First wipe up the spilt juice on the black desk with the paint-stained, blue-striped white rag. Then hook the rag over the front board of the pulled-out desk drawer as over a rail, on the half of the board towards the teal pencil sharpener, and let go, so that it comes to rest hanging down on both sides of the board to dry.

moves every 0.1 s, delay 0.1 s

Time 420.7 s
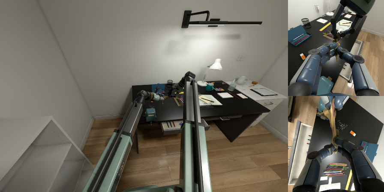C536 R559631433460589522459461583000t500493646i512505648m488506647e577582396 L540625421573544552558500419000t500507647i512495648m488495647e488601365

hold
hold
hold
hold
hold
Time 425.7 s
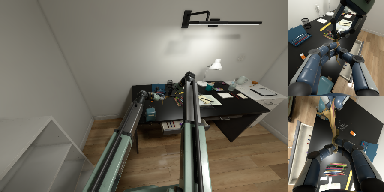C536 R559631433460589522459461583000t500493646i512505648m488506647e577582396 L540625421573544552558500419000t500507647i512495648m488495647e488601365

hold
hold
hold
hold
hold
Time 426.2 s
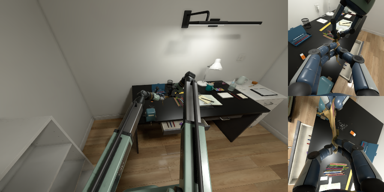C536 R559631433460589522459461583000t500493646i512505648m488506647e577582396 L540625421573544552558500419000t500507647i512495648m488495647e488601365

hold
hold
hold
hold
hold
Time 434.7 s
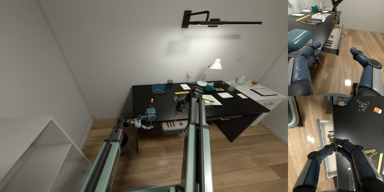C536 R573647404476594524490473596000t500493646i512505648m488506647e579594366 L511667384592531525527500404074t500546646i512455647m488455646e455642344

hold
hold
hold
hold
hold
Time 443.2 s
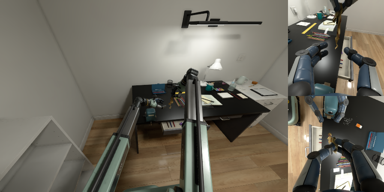C536 R563623422470593521475471592000t500493646i512505648m488506647e575573387 L542642417590534528530500405040t500529645i512472647m488472647e482621375

hold
hold
hold
hold
hold
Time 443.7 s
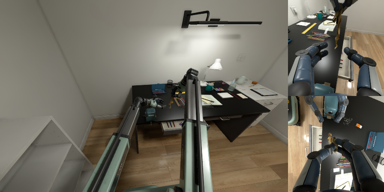C536 R563623422470593521475471592000t500493646i512505648m488506647e575573387 L542642417590534528530500405040t500529645i512472647m488472647e482621375

hold
hold
hold
hold
L509500502t500496500i500505500m500505500
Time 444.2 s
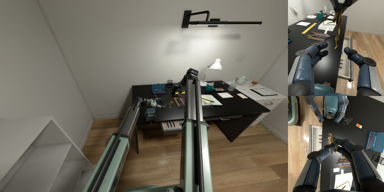C536 R563623422470593521475471592000t500493646i512505648m488506647e575573387 L542642417590534528530500405040t500529645i512472647m488472647e482621375

L520500505t500495500
L530501507t500499500i500501500m500501500
L532502507t500495499i500504499m500503499
L530502507t500498500i500502500m500501500
L526501506t500495499i500505499m500504499
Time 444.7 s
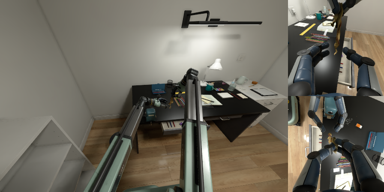C536 R563623422470593521475471592000t500493646i512505648m488506647e575573387 L551643419590534528530500405032t500524645i512476646m488476646e489621378

L517500504t500501500i500499500m500499500
Li500499500m500500501
Lt500502501m500499501
Lt500497501i500504501m500504501
Lm500505500
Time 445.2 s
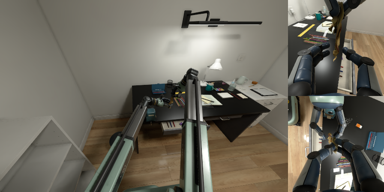C536 R563623422470593521475471592000t500493646i512505648m488506647e575573387 L557644421590534528530500405031t500524645i512477646m488477647e495622380

Lt500495500i500505500m500506500
Lt500494500i500506500m500506500
Lt500495500i500506500m500506500
Lt500495500i500506500m500506500
Lt500495500i500506500m500506500
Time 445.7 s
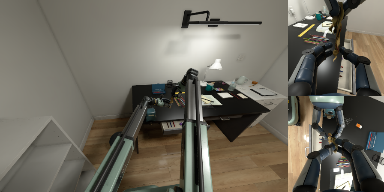C536 R563623422470593521475471592000t500493646i512505648m488506647e575573387 L557644421590534528530500405015t500516646i512485647m488485647e495622379

Lt500495500i500506500m500506500
Lt500495500i500506500m500506500
Lt500495500i500506500m500506500
Lt500495500i500506500m500506500
Lt500495500i500506500m500506500
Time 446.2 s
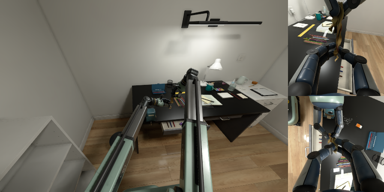C536 R563623422470593521475471592000t500493646i512505648m488506647e575573387 L557644421590534528530500405000t500509646i512493647m488493647e495622379

Lt500494499i500507499m500506499
Lt500494499
Lt500496498i500504498
Lt500493497i500507497m500507497
Lt500490495i500510496m500510496
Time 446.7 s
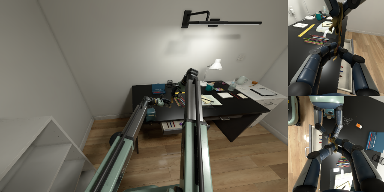C536 R563623422470593521475471592000t500493646i512505648m488506647e575573387 L557644421590534528530500405000t500508647i512495648m488496648e495622379

Lt500488494i500511495m500511495
hold
Li500510495
Lt500488495
hold
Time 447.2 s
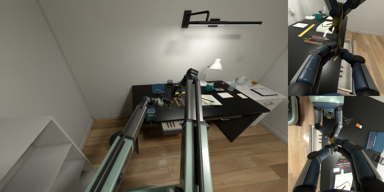C536 R563623422470593521475471592000t500493646i512505648m488506647e575573387 L557644421590534528530500405000t500508646i512496648m488496648e495622379

hold
hold
hold
hold
hold
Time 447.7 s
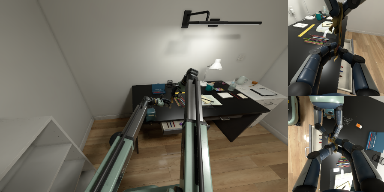C536 R563623422470593521475471592000t500493646i512505648m488506647e575573387 L557644421590534528530500405000t500508646i512495648m488496648e495622379

hold
hold
hold
hold
hold
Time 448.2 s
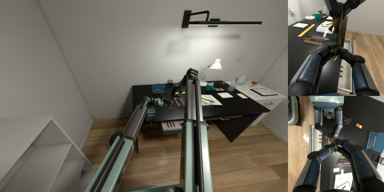C536 R563623422470593521475471592000t500493646i512505648m488506647e575573387 L557644421590534528530500405000t500508646i512495648m488496648e495622379

hold
hold
hold
hold
hold
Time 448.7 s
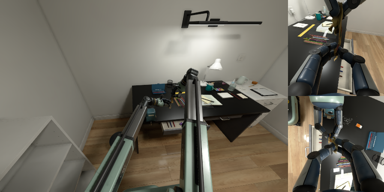C536 R563623422470593521475471592000t500493646i512505648m488506647e575573387 L557644421590534528530500405000t500508646i512495648m488496648e495622379

hold
hold
hold
hold
Rt500510496i500492497m500492497
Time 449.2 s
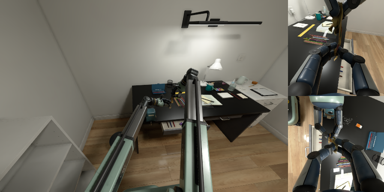C536 R563623422470593521475471592000t500493646i512505648m488506647e575573387 L557644421590534528530500405000t500508646i512495648m488496648e495622379

Rt500509496m500493497
R500497499t500508497i500493498m500494498
R501494500t500507497i500494497
R501492500m500495498
R501491500501500500500t500506497i500495497
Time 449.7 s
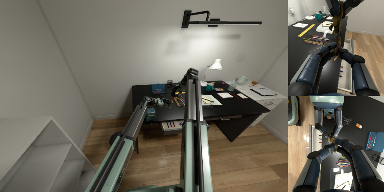C536 R563622422470593521475471592000t500493647i512505648m488506648e575573387 L557644421590534528530500405000t500508646i512495648m488496648e495622379

R501492500i500495498
R501491500
R502491500501500501500t500506498m500496498
R502491500
R501493500
